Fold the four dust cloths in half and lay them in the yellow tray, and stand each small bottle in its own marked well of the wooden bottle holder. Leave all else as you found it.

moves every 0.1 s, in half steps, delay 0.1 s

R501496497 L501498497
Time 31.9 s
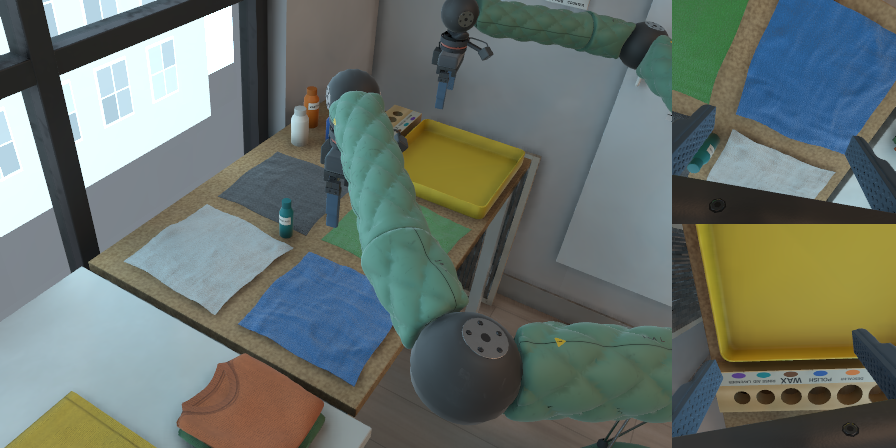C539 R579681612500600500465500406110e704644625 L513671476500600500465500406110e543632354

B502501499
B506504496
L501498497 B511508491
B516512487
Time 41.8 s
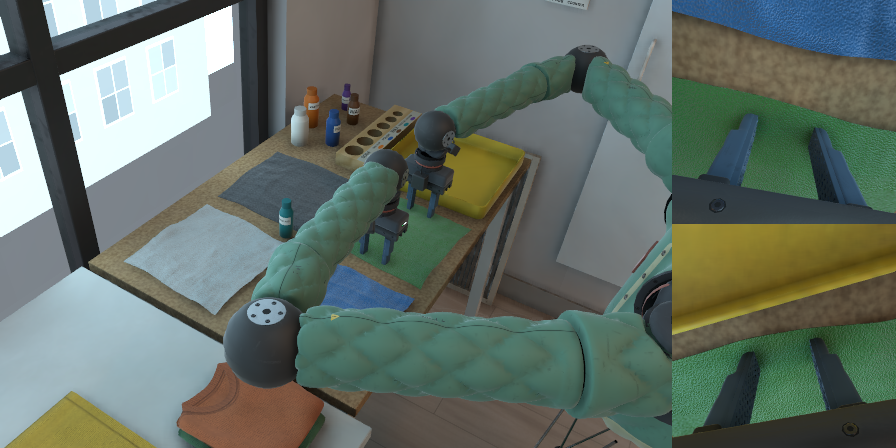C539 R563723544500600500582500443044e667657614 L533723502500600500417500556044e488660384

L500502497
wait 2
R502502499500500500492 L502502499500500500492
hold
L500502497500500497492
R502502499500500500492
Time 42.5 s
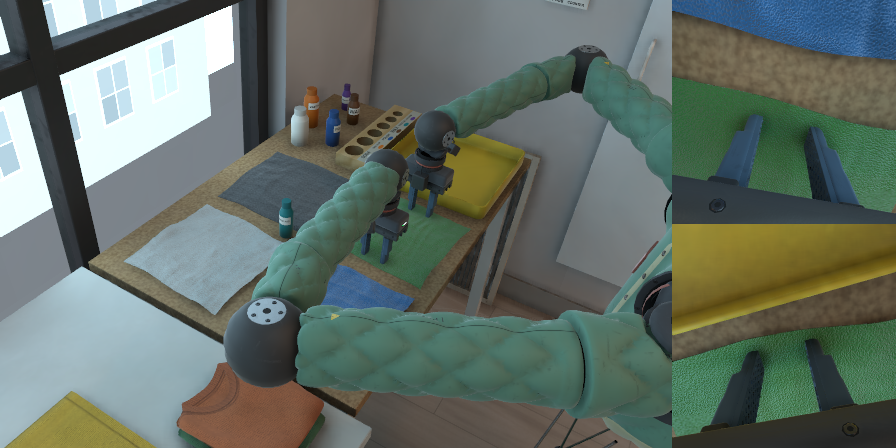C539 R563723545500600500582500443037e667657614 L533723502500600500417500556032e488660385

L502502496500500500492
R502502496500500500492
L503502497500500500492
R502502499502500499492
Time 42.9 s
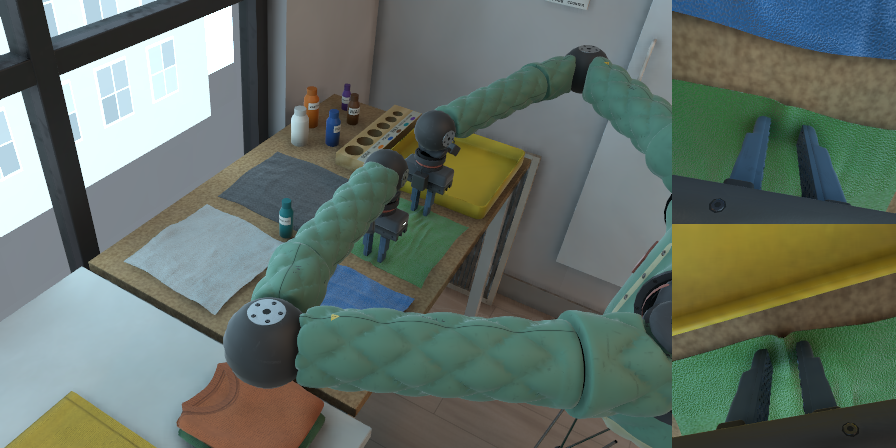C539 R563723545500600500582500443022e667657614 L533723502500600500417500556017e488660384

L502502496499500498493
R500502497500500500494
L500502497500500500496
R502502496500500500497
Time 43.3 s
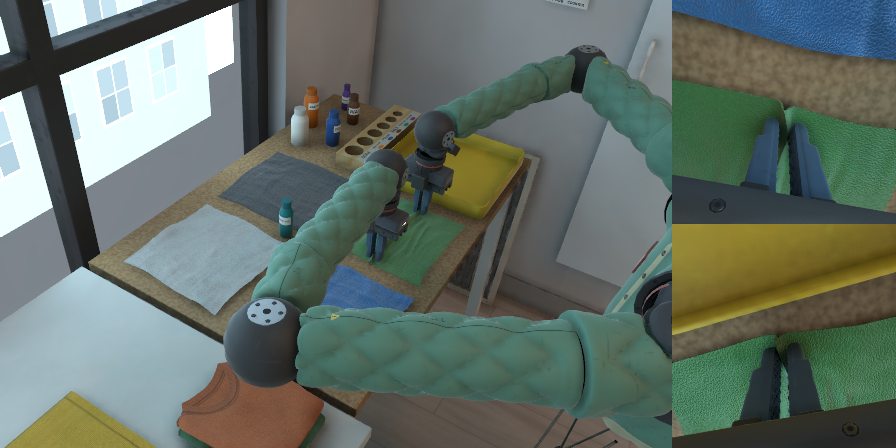C539 R563723545500600500583500444008e666657614 L533723502500600499417500556004e488660385

L500504497502500499497
R500502497500500500497
L500502497
hold
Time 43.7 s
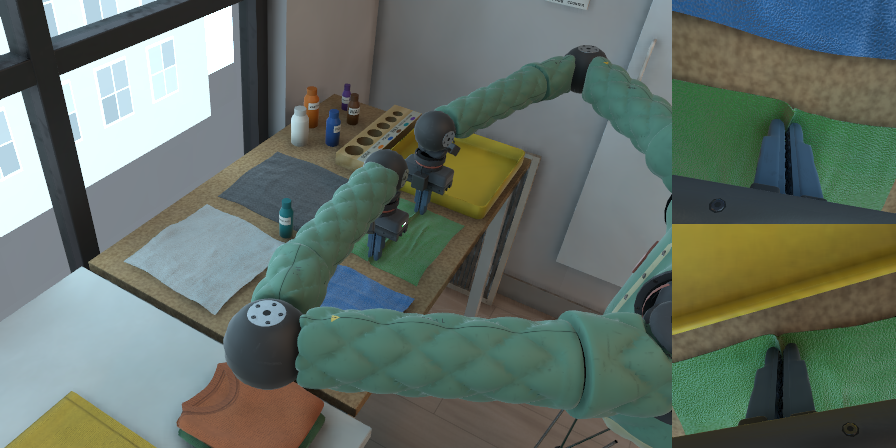C539 R563723545500600500582500443002e666657614 L533723502500600500417500556002e488661384

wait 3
L500504497
hold
hold
L500502497
hold
hold
L500504497
hold
L500502497
hold
hold
R500500497 L500500497
R500496497 L500496497
R502488499 L500488497
R503478497 L500478497
R502468496 L503468497
R500462497 L503462497
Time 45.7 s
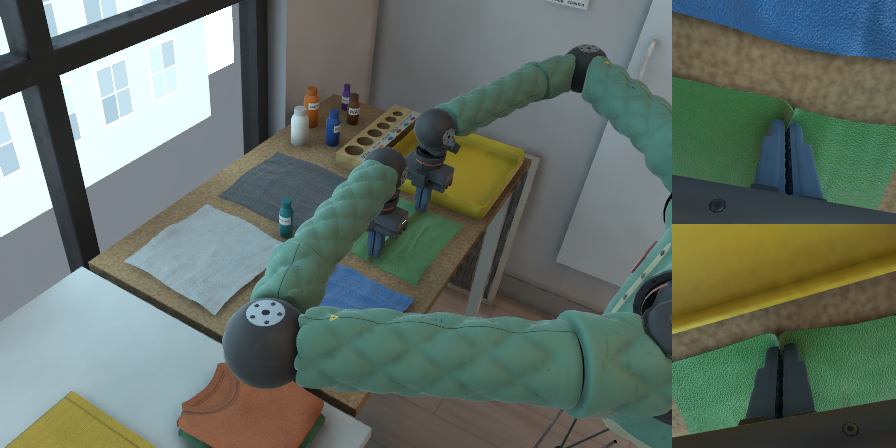C539 R563721545500600500583500443002e667656614 L533721502501600500417500556002e488660384

R502460499 L500460497
R502458499 L500458497
R500456497 L500456497
R500454497 L500456497
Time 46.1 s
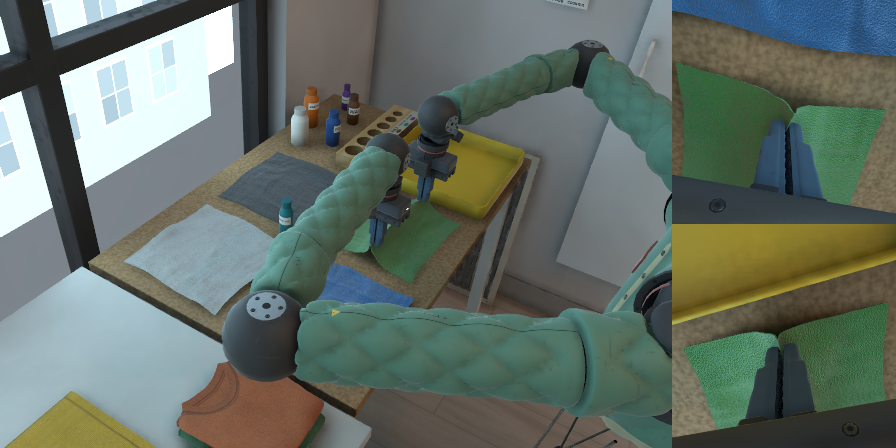C539 R563713545500600500583500444002e667653615 L533712502501600500417500556002e488656384

R500454497e496480498 L502454499e498476507
R500456497 L502456499498500501500
R502454499 L500454497
R502454499 L500456497
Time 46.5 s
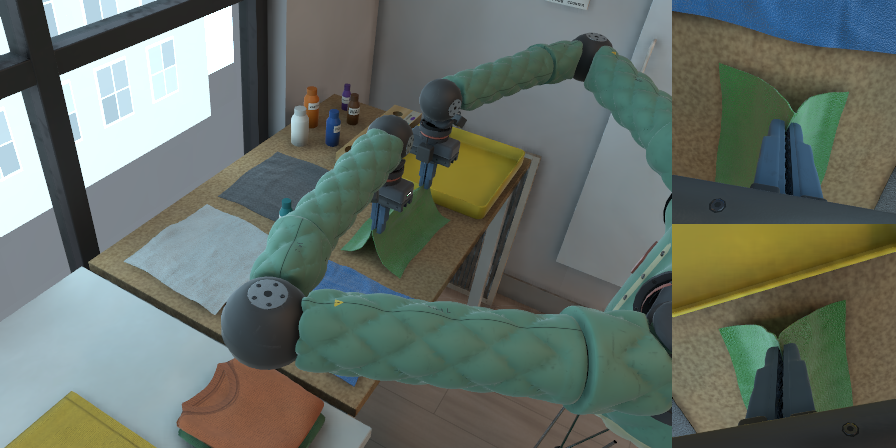C539 R563703544500600500582500443002e667649614 L533703502500600500417500556002e488650384

R500454497 L500456497
R500456497 L500456497
R500456497 L500456497
R502456499 L502456499
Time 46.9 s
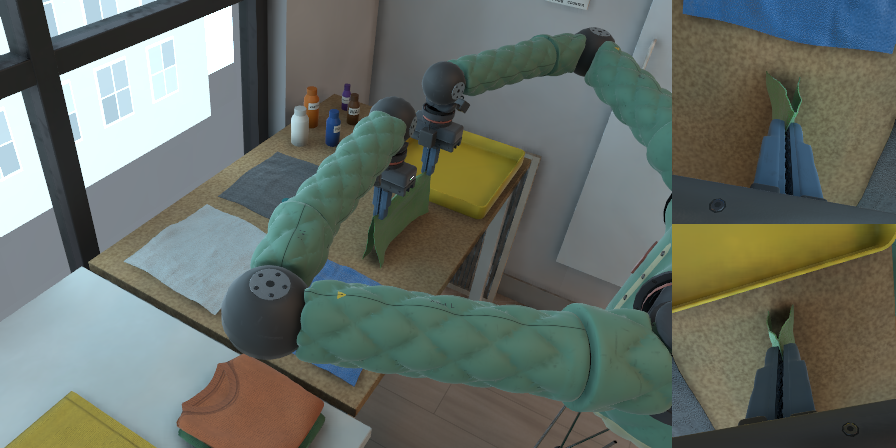C539 R563694545500600500582500443002e667645614 L533694502500600500417500556002e488646384

R502458496e494486499 L502458499
R500462497e494486499 L500460497
R500468497500498500500e497486500 L500468497
R500474497e494496499 L500476497
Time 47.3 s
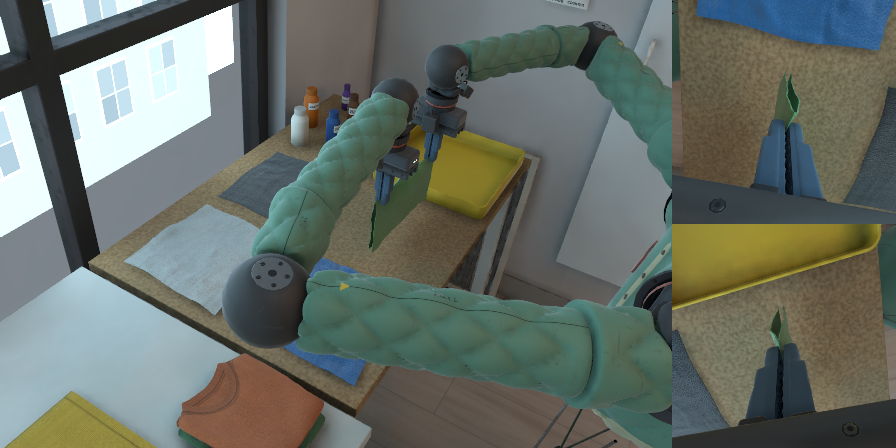C539 R563685545500600500583500444002e667641614 L533685502500600499417500556002e488641385

R500482497500500500500e496500501 L500484497
R500488497 L500488497
hold
hold
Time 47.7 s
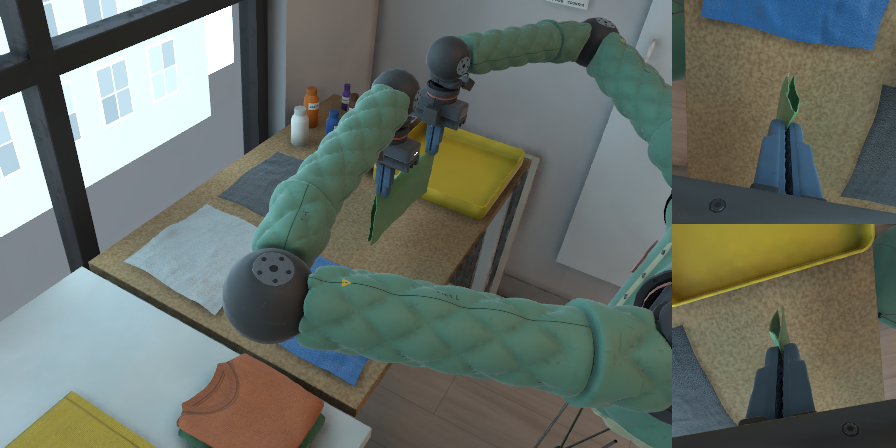C539 R563681545500600500583500444002e667639614 L533681502500600499417500556002e489639385

hold
hold
hold
hold
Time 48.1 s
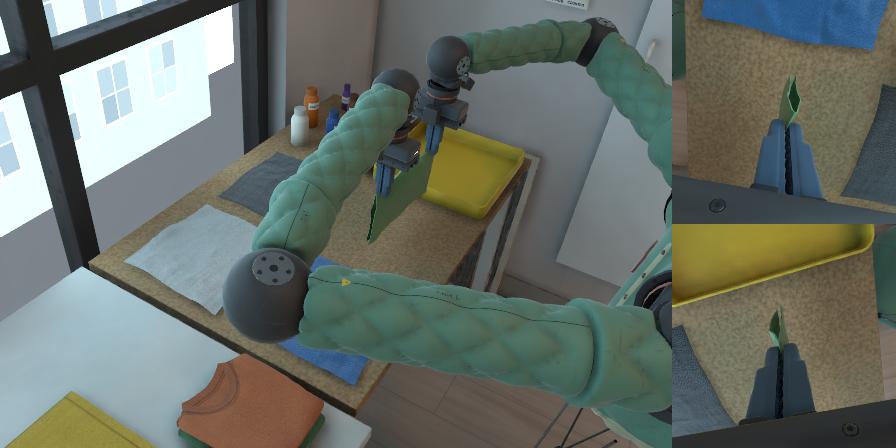C539 R563681545500600500583500444002e667639614 L533681502500600499417500556002e489639385

hold
hold
hold
hold
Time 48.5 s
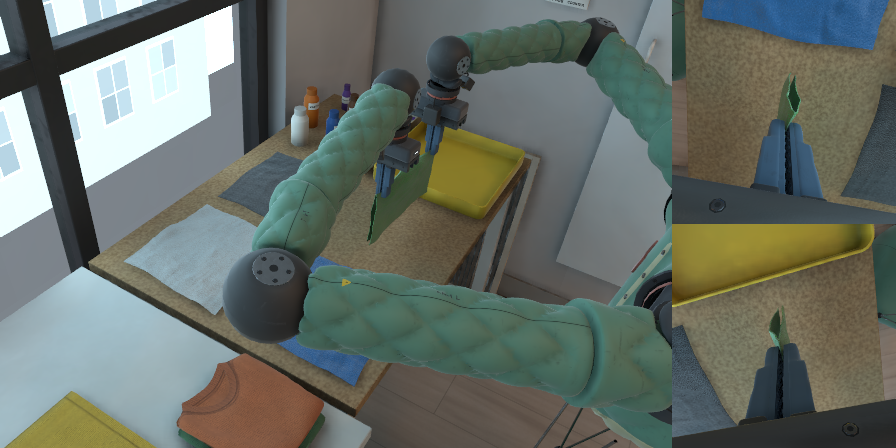C539 R563681544500600500583500444002e667639614 L533681502500600499417500556002e489639385

hold
hold
R503496500 L503496500
R507496502 L507498502
R512496505 L512498505
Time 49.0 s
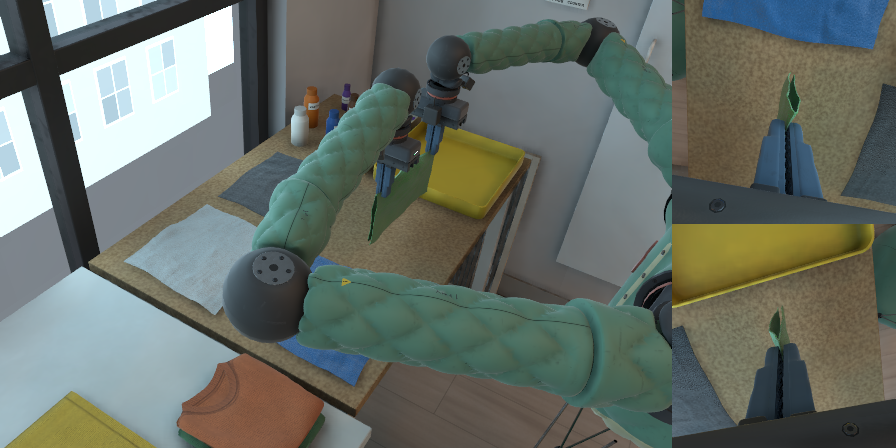C539 R563681545500600500583500444002e667639614 L533681502500600499417500556002e489639385

R516498510 L516498510
R521498516 L523496515
R527498520 L528496518
R529498523 L531498521e504498536
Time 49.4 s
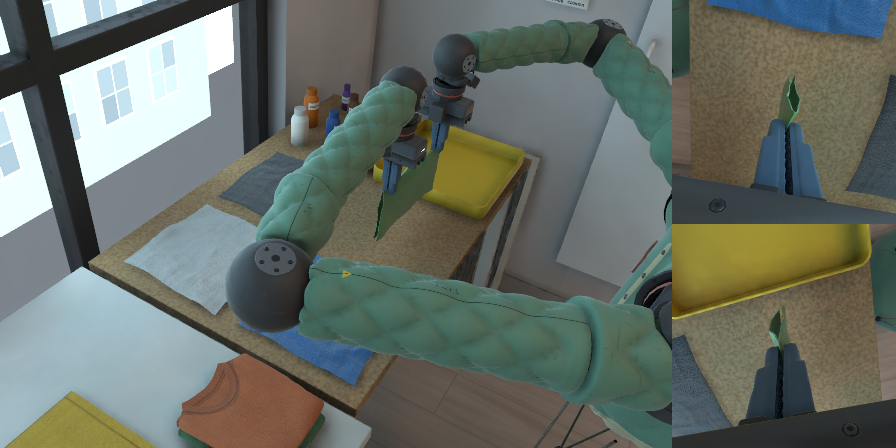C539 R567681548500600500583500444002e672640614 L537681505500600499417500556002e489639389

R532496523 L532498523
R533496524 L535498523
R532498526500498500500 L533498524
R532498526 L535498526502498499500
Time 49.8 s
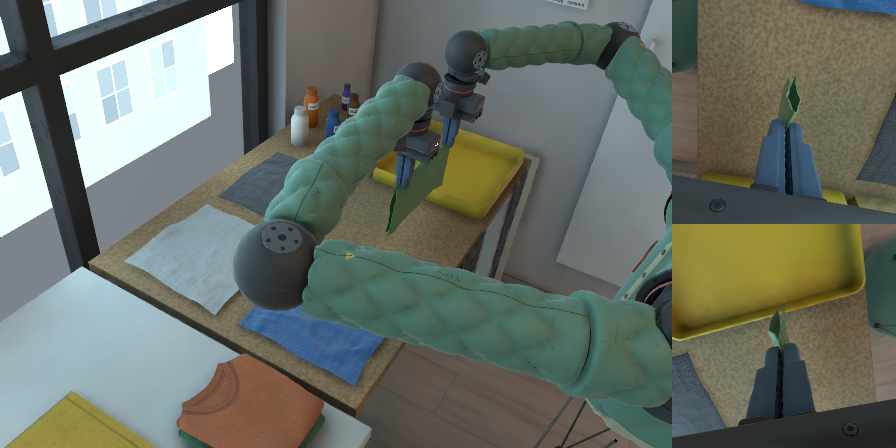C539 R574681554500600500583500444002e681642615 L545681511500600499417500556002e490637397

R533496524 L533498524
R533496524 L535498523
R533498524e537504498 L535498523
R532498526 L535498523e510496541
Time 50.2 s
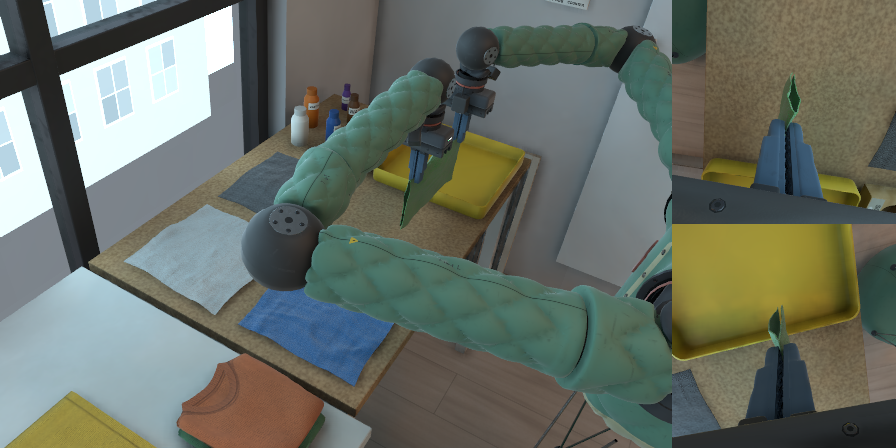C539 R581682560500600499583500445002e692644615 L552682517500600500417500556002e492637406

R532496526 L532496523e512496542
R533496524502498499500 L533496524500498500500
R533496524 L533498524
R532498526 L533498524
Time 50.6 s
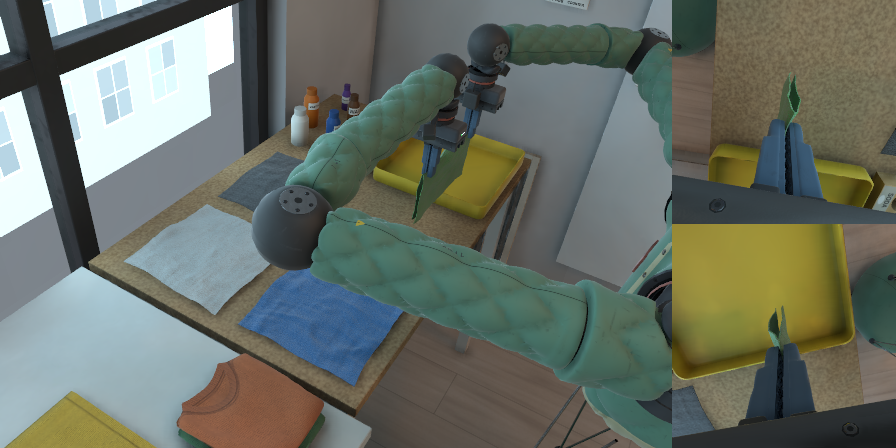C539 R588682566500600500584500446002e702644615 L559681523500600500417501555002e494636414

R532498526 L533498524
R533496524 L535498523
R533496524 L535498523
R533496524 L535498523501498502500
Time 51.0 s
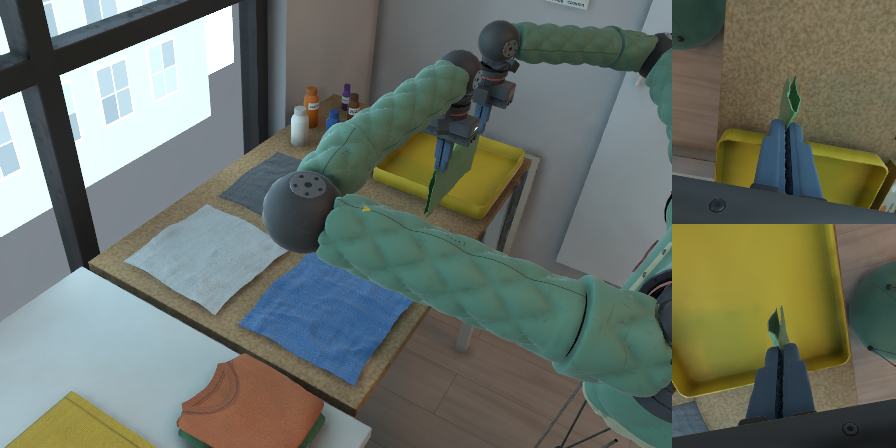C539 R595682573500600500584500446002e711646613 L567682529500600500416501555002e497636423

R532498526500498500500 L533498524
R532498526 L533496524e518496540
R533498524 L535496523
R533496524 L535496523
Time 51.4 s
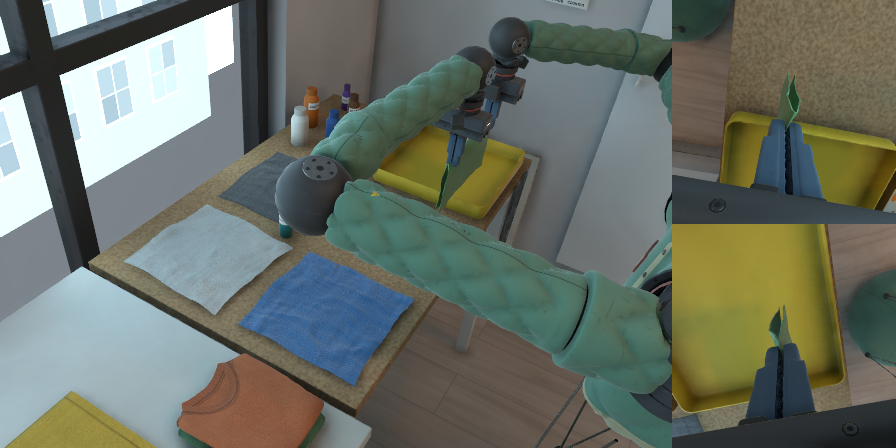C539 R602682579500600500584500446002e721648611 L574682535500600500416500554002e501634432

R530496524 L533498524502498499500
R532498526 L532498523
R533498524 L535498523
R533496524 L533496524
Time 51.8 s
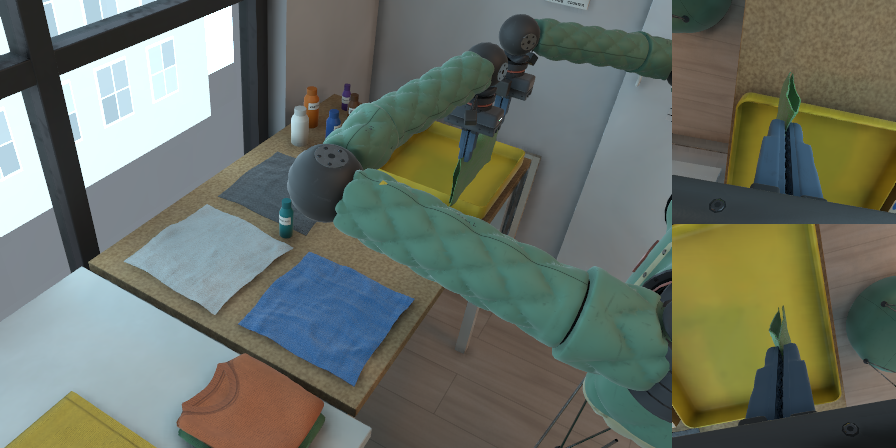C539 R609682585500600500584500446002e730649609 L581682541500600500416500554002e505634440

R532496526503498500500 L535498523
R532496526 L535498523
R533496524 L533498524500498500500
R533496524 L533496524e526500541
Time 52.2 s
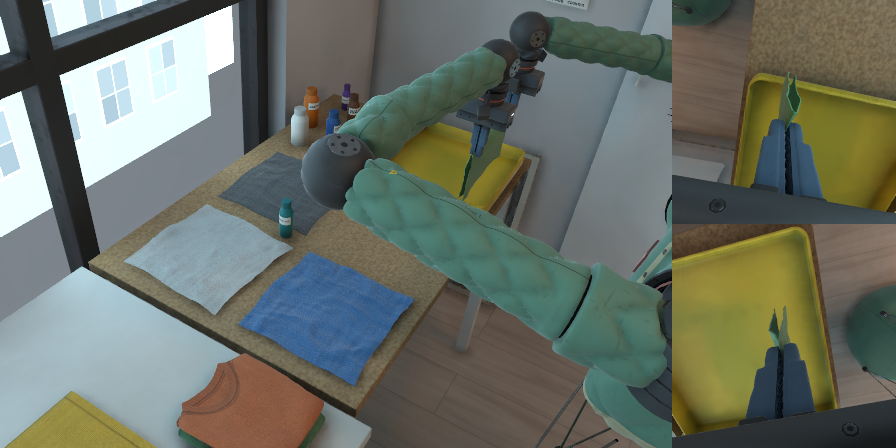C539 R616682591500600501585501447002e738651606 L589682547500600500415500553002e509634448

R532498526 L534498522e528498539
R529502523 L532502520
R528506518500498500500 L528508518
R520514512 L522516511
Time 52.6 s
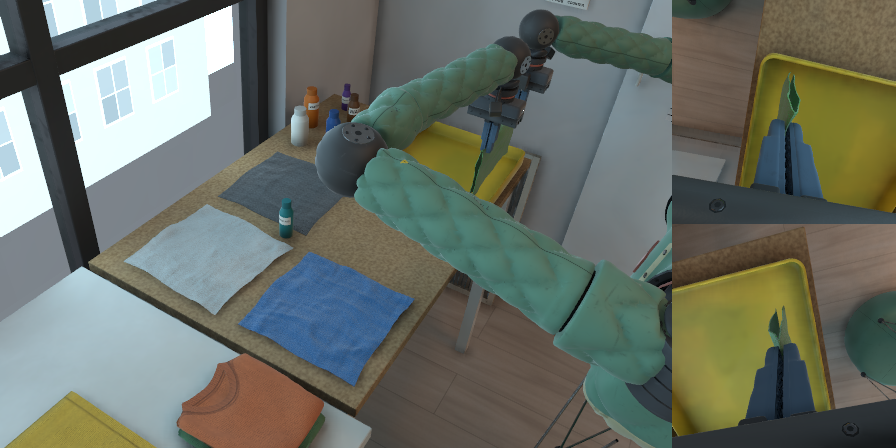C539 R623683597500600500585500447002e745652602 L596683552500600500415500553002e514633455

R514524504 L514524504
R507532499 L507532499
R502534499 L503534497
R496534501497500497500 L497534500497500497500
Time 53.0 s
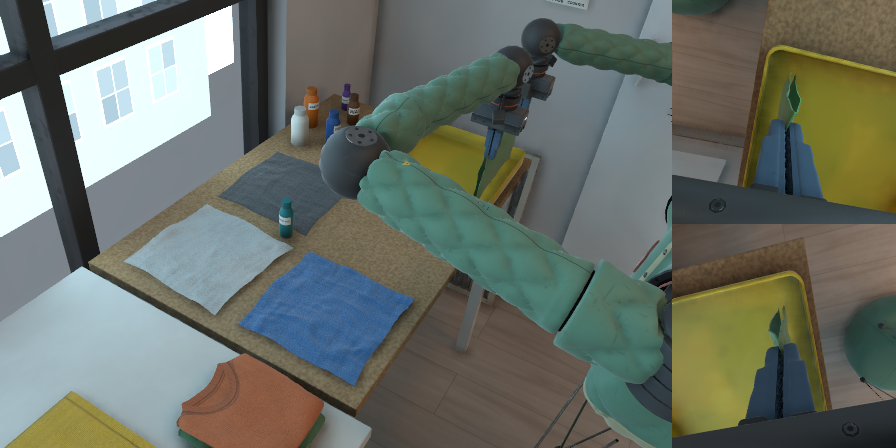C539 R626689598500600500585500448002e750653600 L599689554500600500415500553002e516636458

R491532505496500493500 L491532505496500493500
R484528508494500489500 L484530508495500491500
R479526509493500488500 L478526511493500488500e499538506
R476522512493500485500 L476524512490498485500e498536501
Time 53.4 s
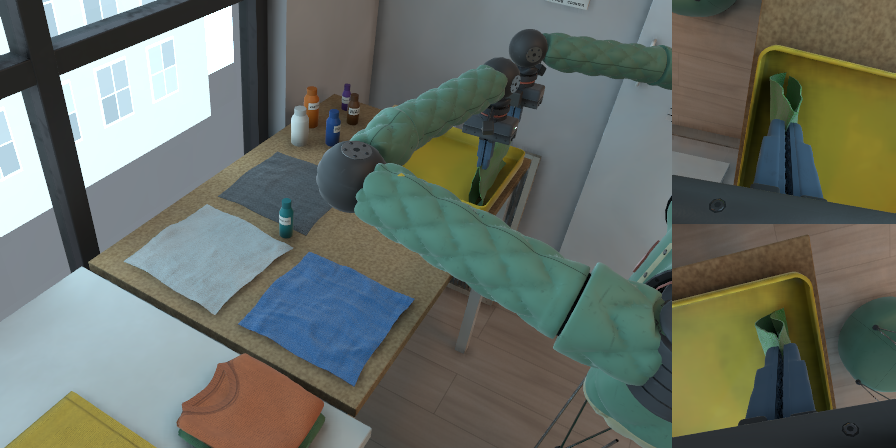C539 R623697600506600496585493448002e746654602 L596697555506600497415507553002e515643458

R476520512492500484500e441498526 L476522512492498484500e501542502
R476520512490500482500 L475522513492500484500
R475516513489500483500 L475518513489500483500
R478524511490500485500 L478524511490500485500
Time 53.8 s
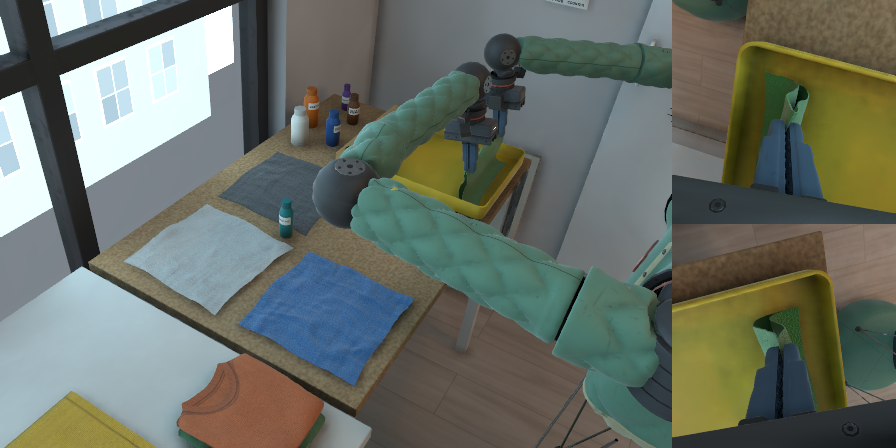C539 R617702604518598489583479449002e735653607 L590702559518598489417521551002e514651457

R479524512493500485500 L479522512493500485500
R479524512493500485500 L479524509493500485500
R478526511491500486500 L479526509490500485500
R479526509491500486500 L481528511491500486500
